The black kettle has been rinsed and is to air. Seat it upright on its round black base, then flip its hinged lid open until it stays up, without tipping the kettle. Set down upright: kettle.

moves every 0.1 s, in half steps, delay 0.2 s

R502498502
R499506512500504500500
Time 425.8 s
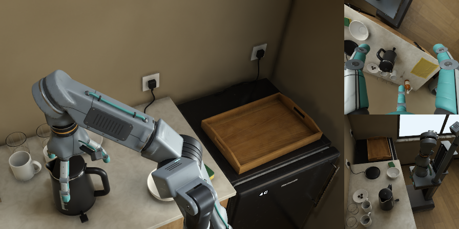C545 R449697396500600500410500457142t500418647i571541647m429541647e514678388

R491520527500512500500
R480540550500522500500
R470558571500534500500
R462572588500540500500
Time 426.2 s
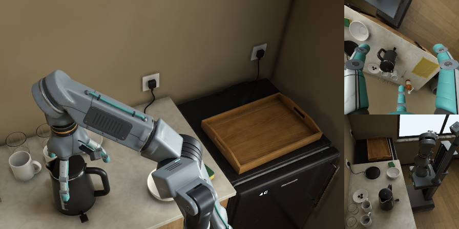C545 R448700399500600500408500461142t500418647i571541647m429541647e514678389

R456580600500546502500
R454584605500548502500
R454586607500550502500
R454586607502550502500
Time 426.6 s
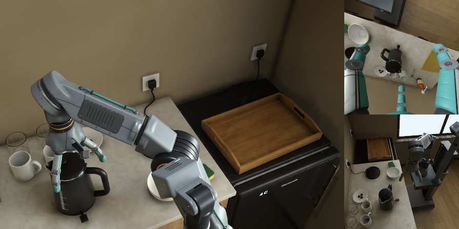C545 R441712414500600499401500484142t500418647i571541647m429541647e511680394

R454588607502550500500
R454588605502548500500
R456590604500548500500
R456592602502546502500
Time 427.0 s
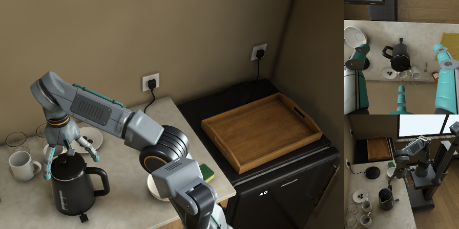C545 R433726431500600499401501511142t500418647i571541647m429541647e503684402

R459596598502546502500
R462596588502540502500
R470596573500534500500
R480584554500524500500
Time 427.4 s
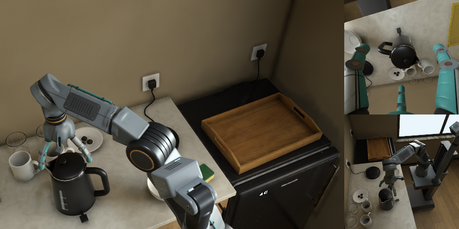C545 R426742446500600500407500536142t500418647i571541647m429541647e495690410

R488570533500516500500
R496548518
R499526508502504502500
hold
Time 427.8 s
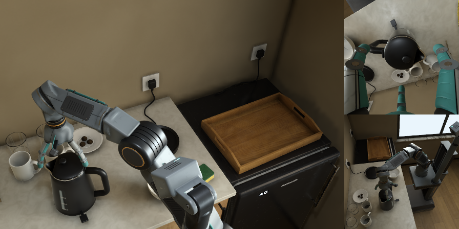C545 R423754453501600499411501546142t500418647i571541647m429541647e491694415

hold
hold
hold
hold
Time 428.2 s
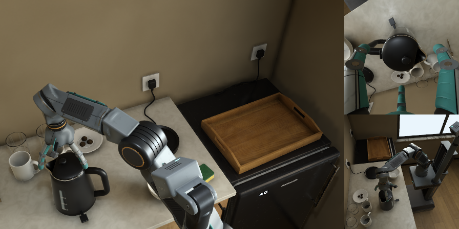C545 R423756454500600500412500547142t500418647i571541647m429541647e491694415

R504496500
R506496501
hold
R504496500
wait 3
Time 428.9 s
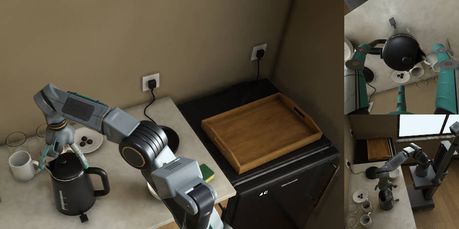C545 R423755454500600500412500547142t500418647i571541647m429541647e491694415

R502514498t500503500i498499500m502499500
R502534498t500508503i489494504m511494504
R500560498t500503500i497498500m503498500
R500576498t500509502i488493503m512493503
R502580500t500498498i503502498m497502498
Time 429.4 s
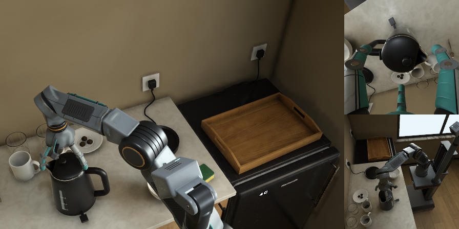C545 R423760453500600500412500547134t500424648i564537649m436537649e491694414

R502574500t500506501i491495502m509495502
R502556500t500495498i506504497m494504497
R502540500i505503498m495503498
hold
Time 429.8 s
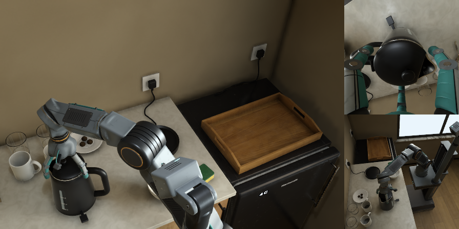C545 R423772453500600500412500547125t500427648i560535649m440535649e490695415

hold
R504502500
hold
hold
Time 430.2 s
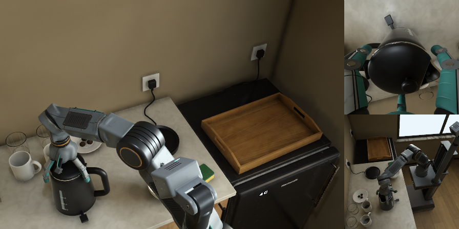C545 R423775453500600500412500547139t500422646i567539647m433539647e490695415

hold
Rt500513500i490494500m510494500
hold
Rt500511500i491494500m509494500
Rt500502500i491495499m509495499
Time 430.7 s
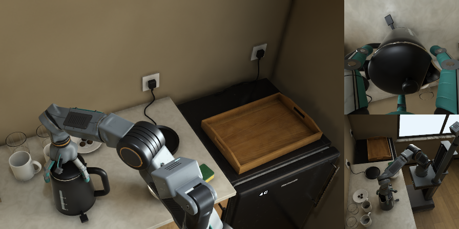C545 R423775453500600500412500547121t500431647i559534647m441534647e490695415

Rt500502502i492495501m508495501
Rt500518503i472484500m527484500
Rt500535500i455474493m545474493
Rt500539498i450472490m550472490
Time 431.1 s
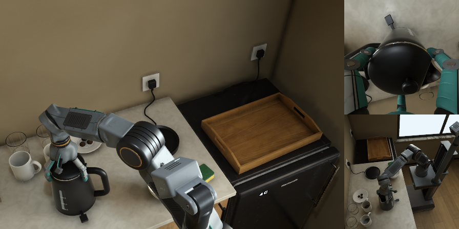C545 R423775454500600500412500547116t500432648i557532647m443532647e490695415

R502490498
R502476498
R506456503t500537497i451471489
R511432507
R528418523500498500500
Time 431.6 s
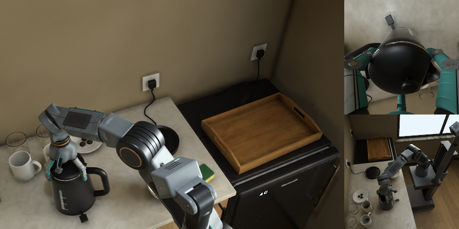C545 R423774453500600500412500547113t500434648i556532647m444531647e490695415

R550410542
R573424565500494498500
R595446581500494498500
R608472593500492498500
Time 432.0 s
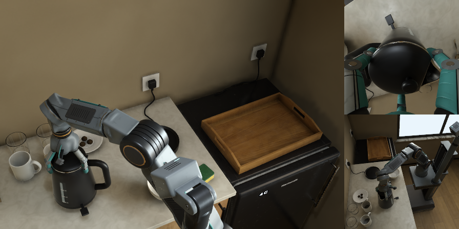C545 R427763457499600500411499546113t500434648i556532647m444532647e495692416

R614486597500492498500
R615492600500492498500
R615494600500492498500
R615494602500492498500
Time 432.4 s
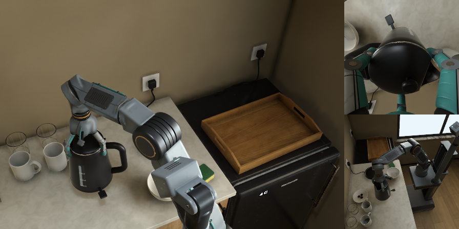C545 R443758472499600500409499542113t500434648i556532647m444532647e504690421

R615494602500492498500
R615494602500492498500
R615494600502492498500
R615496600502492498500
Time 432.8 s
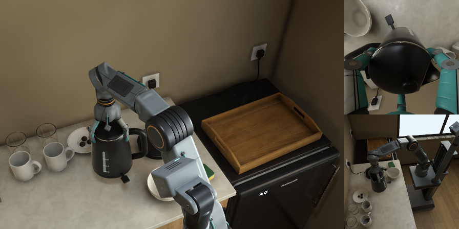C545 R461759488499600499407499538113t500434648i556532647m444532647e511690428

R616500598502492498500
R612504597500492498500
R608510595500494498500
R599512586
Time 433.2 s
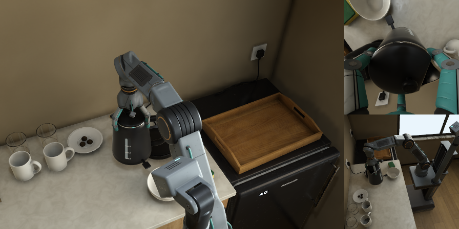C545 R479759505499600500406499533113t500434648i556532647m444532647e517693437

R588512574500496498500
R572510558
R555508545
R537504530
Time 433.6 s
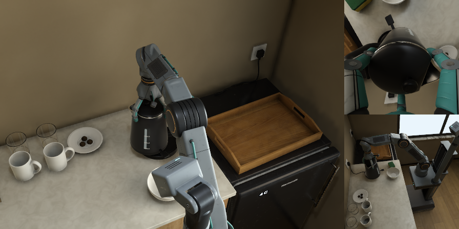C545 R494762519499600499405499531113t500434648i556532647m444532647e522698446

hold
R509496505
hold
R502492496502500498500
